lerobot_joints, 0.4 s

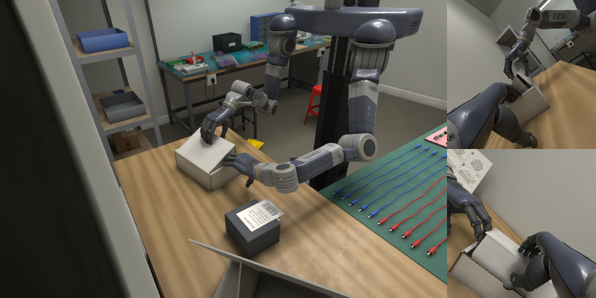R joints 2 18 -23 106 -1 -62 9, 552 -54 120, 39 11 -92, 88 24 40, 45, tips 16 16 124, 21 76 126, 4 76 125, -13 76 122, -27 79 109. L joints 33 43 -43 55 99 -82 -88, 549 103 60, 8 -57 -82, -10 81 -57, 90, tips 15 6 125, 21 -99 125, 4 -100 125, -13 -99 122, -28 -99 105. Torso joints 541. Base. Camera 956 724 637, -41 -74 -54, -84 53 -7
{"right_j1.pos": 2.2, "right_j2.pos": 17.6, "right_j3.pos": -23.3, "right_j4.pos": 105.9, "right_j5.pos": -0.9, "right_j6.pos": -61.8, "right_j7.pos": 8.9, "right_grip.pos": 47, "right_thumb_x.pos": 15.6, "right_thumb_y.pos": 15.8, "right_thumb_z.pos": 124.5, "right_index_x.pos": 21.2, "right_index_y.pos": 76.3, "right_index_z.pos": 125.7, "right_middle_x.pos": 3.6, "right_middle_y.pos": 76.0, "right_middle_z.pos": 124.9, "right_ring_x.pos": -12.5, "right_ring_y.pos": 76.3, "right_ring_z.pos": 121.7, "right_little_x.pos": -27.4, "right_little_y.pos": 78.7, "right_little_z.pos": 108.9, "left_j1.pos": 32.9, "left_j2.pos": 43.1, "left_j3.pos": -42.8, "left_j4.pos": 54.7, "left_j5.pos": 99.4, "left_j6.pos": -82.0, "left_j7.pos": -88.3, "left_grip.pos": 94, "left_thumb_x.pos": 15.0, "left_thumb_y.pos": 5.5, "left_thumb_z.pos": 124.6, "left_index_x.pos": 21.0, "left_index_y.pos": -99.5, "left_index_z.pos": 124.8, "left_middle_x.pos": 4.4, "left_middle_y.pos": -99.5, "left_middle_z.pos": 125.1, "left_ring_x.pos": -12.8, "left_ring_y.pos": -99.1, "left_ring_z.pos": 121.9, "left_little_x.pos": -27.6, "left_little_y.pos": -99.0, "left_little_z.pos": 105.2, "t1.pos": 540.5, "forward.pos": 0.0, "left.pos": 0.0, "turn_left.pos": 0.0}

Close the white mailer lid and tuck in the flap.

{"right_j1.pos": 3.1, "right_j2.pos": 15.2, "right_j3.pos": -23.1, "right_j4.pos": 109.5, "right_j5.pos": -0.2, "right_j6.pos": -66.4, "right_j7.pos": 7.5, "right_grip.pos": 41, "right_thumb_x.pos": 14.0, "right_thumb_y.pos": 20.9, "right_thumb_z.pos": 124.3, "right_index_x.pos": 21.2, "right_index_y.pos": 76.2, "right_index_z.pos": 124.7, "right_middle_x.pos": 4.4, "right_middle_y.pos": 75.8, "right_middle_z.pos": 125.2, "right_ring_x.pos": -12.5, "right_ring_y.pos": 76.4, "right_ring_z.pos": 121.6, "right_little_x.pos": -27.3, "right_little_y.pos": 78.9, "right_little_z.pos": 108.9, "left_j1.pos": 40.7, "left_j2.pos": 38.6, "left_j3.pos": -45.1, "left_j4.pos": 68.4, "left_j5.pos": 96.6, "left_j6.pos": -78.3, "left_j7.pos": -78.7, "left_grip.pos": 77, "left_thumb_x.pos": 15.2, "left_thumb_y.pos": -11.0, "left_thumb_z.pos": 124.8, "left_index_x.pos": 21.0, "left_index_y.pos": -97.5, "left_index_z.pos": 125.8, "left_middle_x.pos": 4.4, "left_middle_y.pos": -98.5, "left_middle_z.pos": 125.1, "left_ring_x.pos": -12.7, "left_ring_y.pos": -81.6, "left_ring_z.pos": 121.9, "left_little_x.pos": -27.6, "left_little_y.pos": -83.3, "left_little_z.pos": 108.7, "t1.pos": 540.1, "forward.pos": -0.1, "left.pos": -0.1, "turn_left.pos": 0.0}
